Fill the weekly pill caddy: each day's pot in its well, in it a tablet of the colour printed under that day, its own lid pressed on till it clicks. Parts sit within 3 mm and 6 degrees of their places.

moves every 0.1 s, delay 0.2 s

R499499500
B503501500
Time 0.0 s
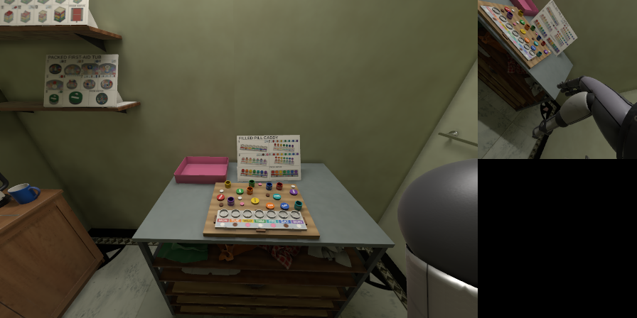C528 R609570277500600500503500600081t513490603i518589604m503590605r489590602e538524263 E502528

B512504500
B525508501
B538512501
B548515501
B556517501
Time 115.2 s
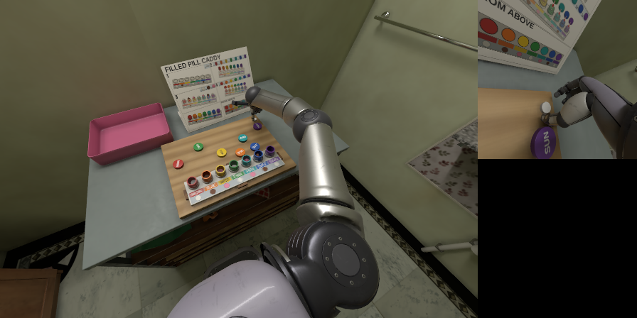C555 R519636408500600501533499594025t512513605i513565606m505537562r492534555e544572319 E474555

R500499498
hold
R501498498
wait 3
R500504497t501505500i500495500
R500509497t501506500i500494500
R500512497i500494500
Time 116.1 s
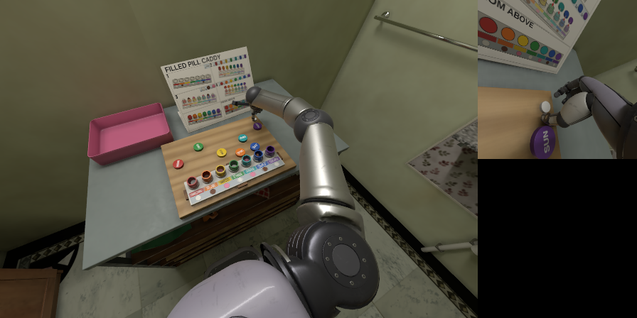C555 R519636407500600501533499594024t512514605i513564606m505537562r492534555e545572319 E474555

R499511498t500505500i500494500
Rt500505500i500494500
Rt500505500i500494500
Rt500505500i500493500
R500500498t500505500i501493500
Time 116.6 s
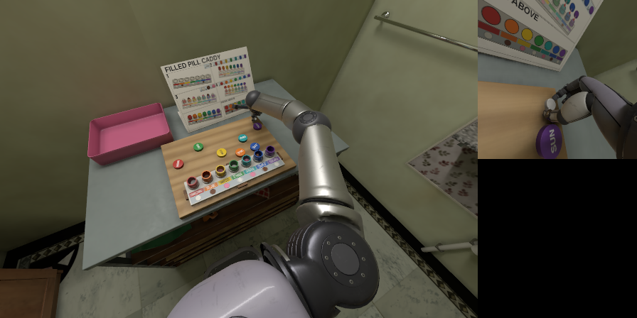C555 R519640407500600501533499594011t513522605i513555606m505537562r492534555e544574319 E474555

Rt500503499i501496499
R500499498t500503499i501496498m500500499r500500499
R500496498i500496498m500500498r500500498
R500491497
R502482491501498499500m500499498r500501498
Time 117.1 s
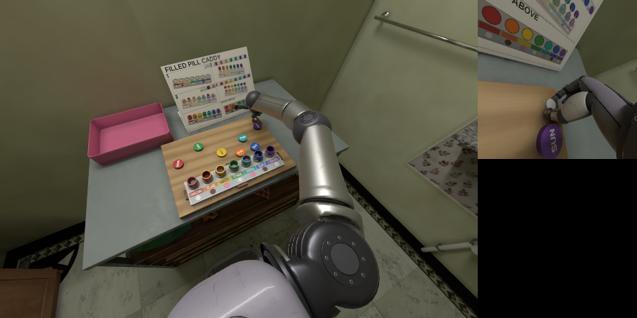C555 R519640407500600501533499594010t513523605i513553606m505537561r492534555e544573319 E474555

R504474481501496500500
R507468466500492500500
R510466452500489500500
R512468442500487500500
R512471436500486500500
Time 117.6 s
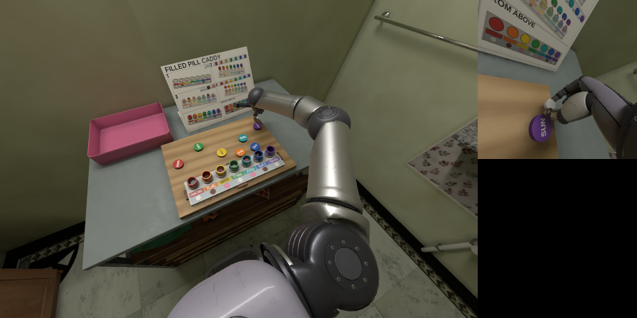C555 R521631399501600502527498596009t513522605i513552606m505536559r492535553e557566315 E474555

R513475433499485500500
R513479432499484500500
R514483431499483500500
R513488431500483500500
R513493434500484500500
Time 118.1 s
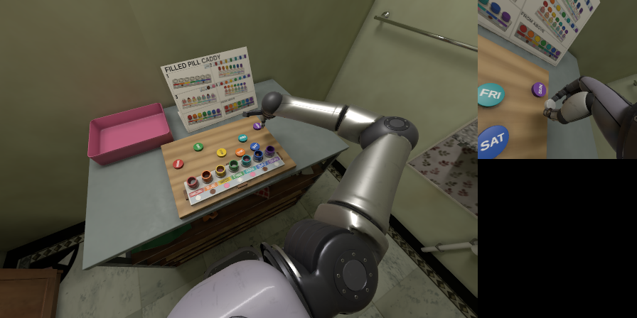C555 R527621374500600502507498600009t513522605i513552606m505536559r492535553e581566299 E474555

R511500439499485500500
R509508451499488500500
R506515463499491500500
R504517478
R502515489
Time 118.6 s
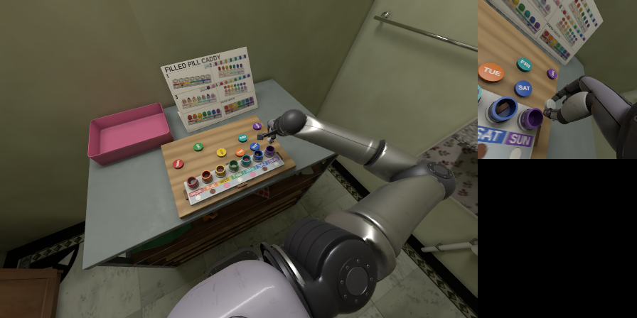C555 R531622352500600502488498599009t513522605i513552606m505536559r492535553e594578282 E474555

hold
hold
hold
hold
R499500500
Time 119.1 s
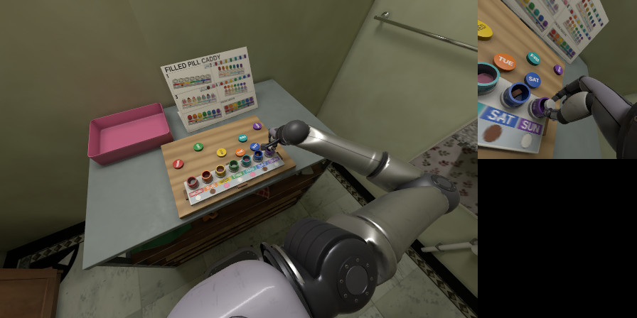C555 R532626350500600502486498599009t513522605i513552606m505536559r492535553e595580279 E474555

hold
hold
R498502501
R497504502
hold
R498503501
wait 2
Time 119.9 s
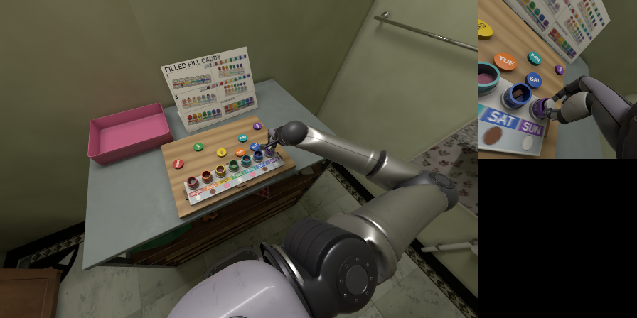C555 R531627350500600502486498599009t513522605i513552606m505536559r492535553e595580280 E474555

hold
hold
hold
R499500500
hold
R499500501
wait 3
Rt500503499i500498499
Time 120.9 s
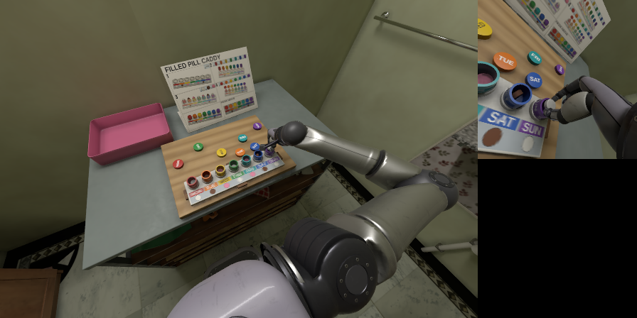C555 R531627351500600502486498599009t513522605i513552605m505536559r492535553e595580280 E474555

Rt500501500i500499500
Rt500499500i500501500
Rt500498500i500502500
Rt500496500i500503500
Rt500495500i500505500
Rt500492500i500511500m500500501r500500501
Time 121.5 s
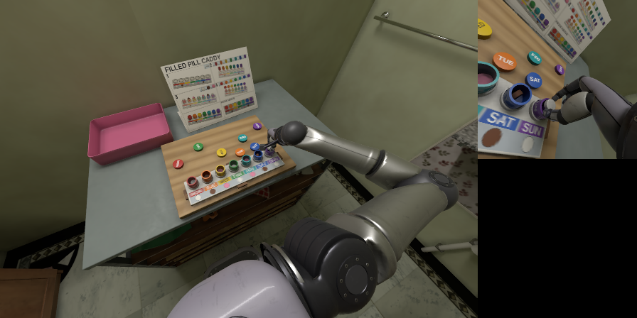C555 R531627351500600502486498599012t513520605i513554605m505536559r492535553e595580280 E474555

Rt500495500m500500502r500499502
hold
Ri500502500m500500502r500500502
Rr500500501
hold
R499498499
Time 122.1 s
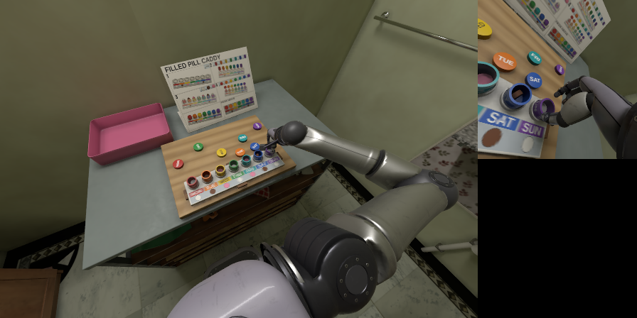C555 R531627351500600502486498599024t513514605i513565606m505536562r492534555e595580280 E474555

R499493499
R498485499
R492479498
R486476498
R486481498
hold
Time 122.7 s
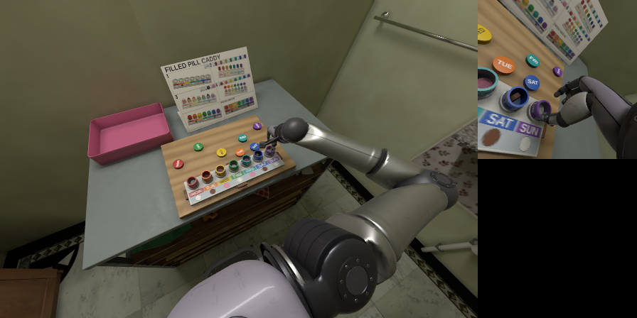C555 R529622350500600502486498599025t513514605i513565606m505536562r492534555e594579281 E474555

hold
R498498499
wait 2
R500498502499500499500
R501498505498500499500
R505503513
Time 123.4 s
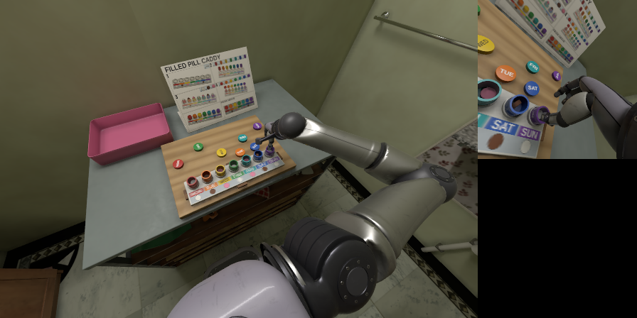C555 R527619350500600502486498599025t513514605i513565606m505536562r492534555e593577283 E474555

R507509519
R508515519
R506518515
R504516509
R501512504
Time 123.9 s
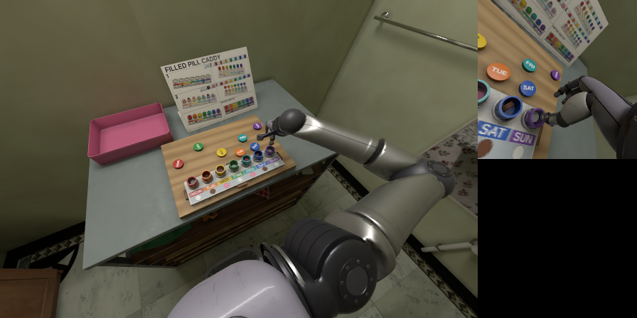C555 R530623356500600500486500599025t513514605i513565606m505536562r492534555e592576285 E474555

hold
R500503500
hold
hold
hold
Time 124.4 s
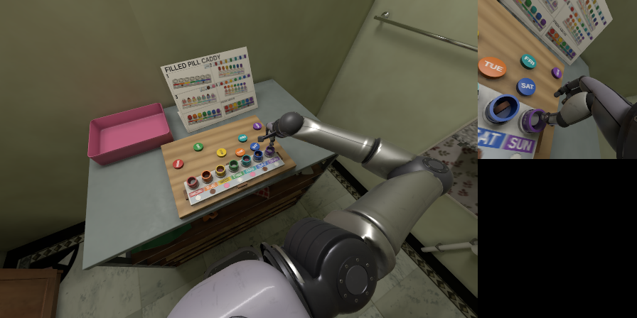C555 R530626357500600500486500599025t513514605i513565606m505536562r492534555e592576286 E474555

R499506500
R499513500
R499518500
R500518500
R499514500
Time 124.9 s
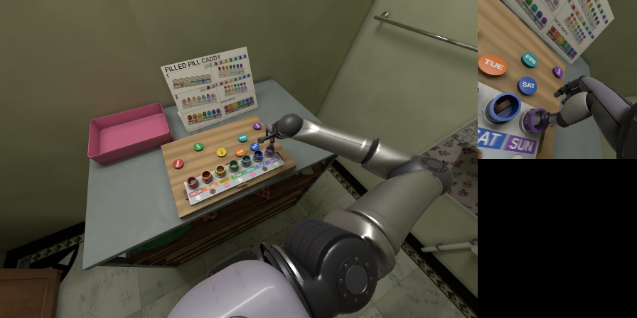C555 R530629357500600500486500599025t513514605i513565606m505536562r492534555e592575286 E474555

R499510499
R499505498
R499502497
R499501496
R499501496
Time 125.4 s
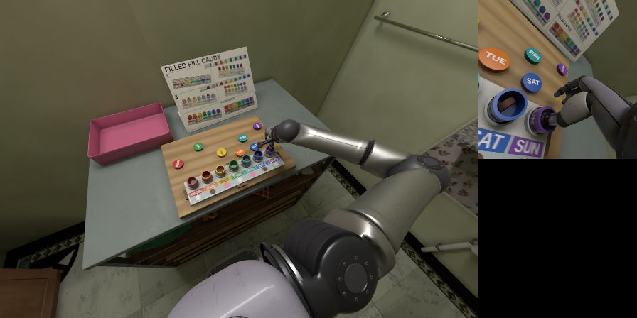C555 R530633357500600500486500599024t513514605i513565606m505536562r492534555e591576287 E474555

hold
R500500498
R500497499t500500499
R500494499
R499486499
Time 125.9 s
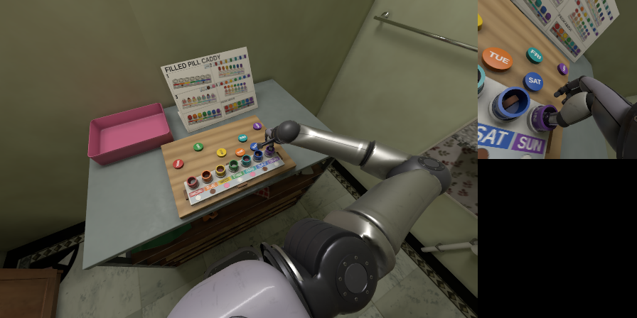C555 R530633356500600500486500599024t513514605i513565606m505536562r492534555e592576286 E474555

R500479499
R502475501
R505475502t500500501
R505481503
hold
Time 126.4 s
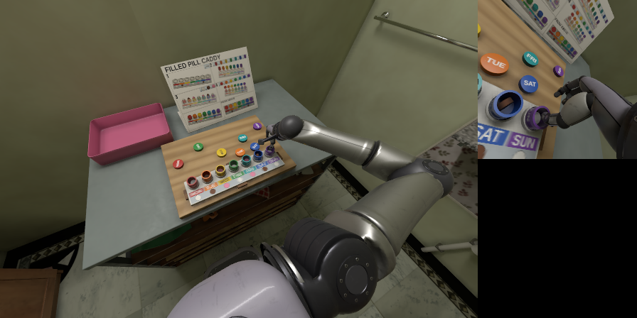C555 R531626356500600500486500599024t513514604i513565606m505536562r492534555e593576285 E474555

hold
hold
hold
R495497497500499500500
R489495495500498500500
R476495489500496500500
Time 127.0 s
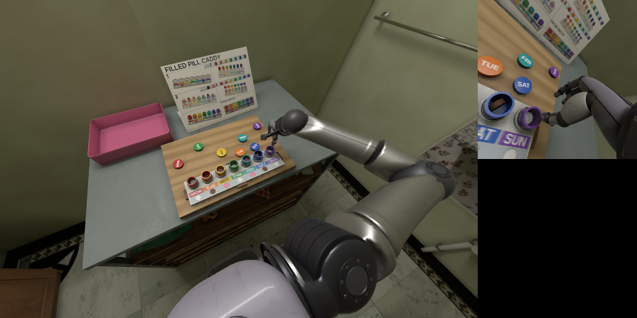C555 R532624357500600500486500599024t513514605i513565606m505536562r492534555e593577284 E474555

R464497485500494500500
R460502483500493500500
R463507484500493500500
R474510489
R486511493
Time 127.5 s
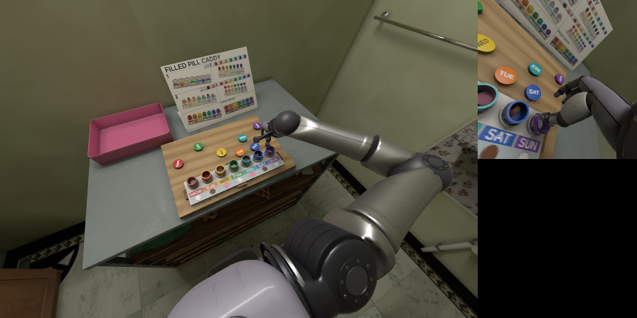C555 R522623353500600500480500598024t513514605i513565606m505536562r492534555e590573289 E474555

R494508497
hold
hold
hold
hold
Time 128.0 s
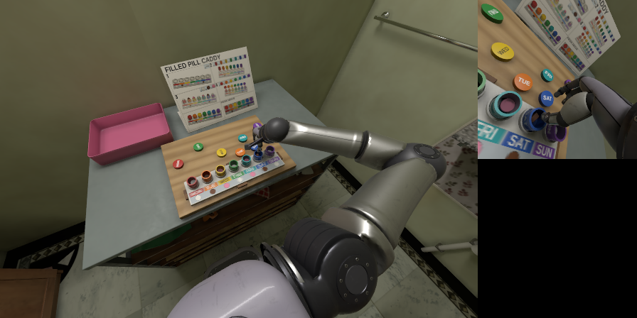C555 R517626351500600500477500597024t513514605i513565606m505536562r492534555e588571291 E474555

R496503498
R493507497
R493511497
R495512498
R498510499
hold
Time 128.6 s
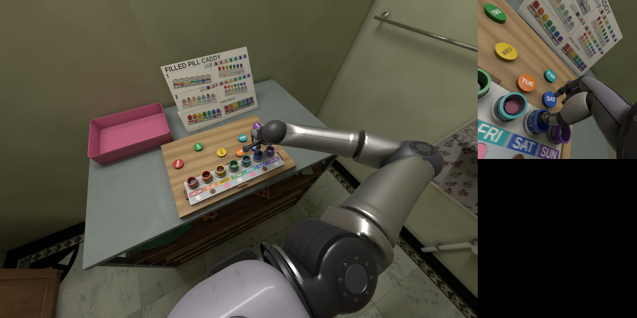C555 R516629350500600500477500597024t513514605i513565606m505536562r492534555e587571293 E474555

R501503499
R504502499
R507502499
R509503499
R509503499t500499500
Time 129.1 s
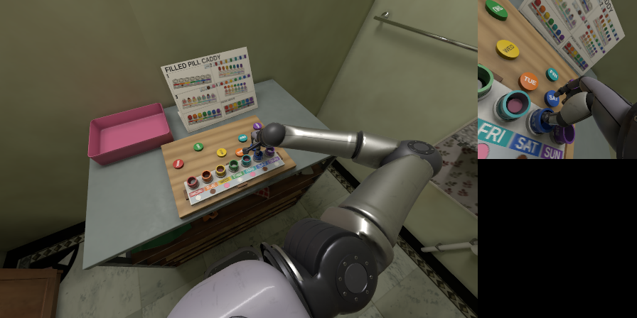C555 R516630350500600500477500597024t513515605i513565606m505536562r492534555e588571293 E474555

R508504500
R506504500t499499499
hold
R501500500t499501500
R500497500t499501500
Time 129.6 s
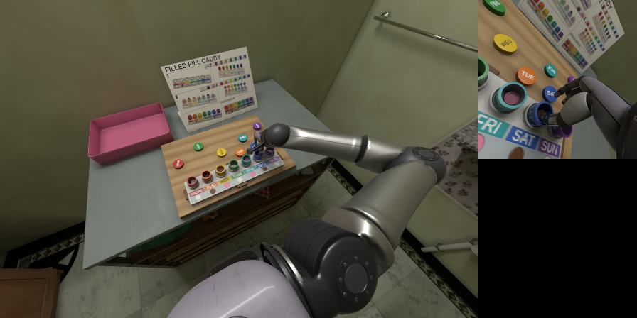C555 R519631350500600500477500597026t513513604i513565606m505536562r492534555e589573290 E474555

R500493500
R499490500t499501500
R494487501
R490487502
hold
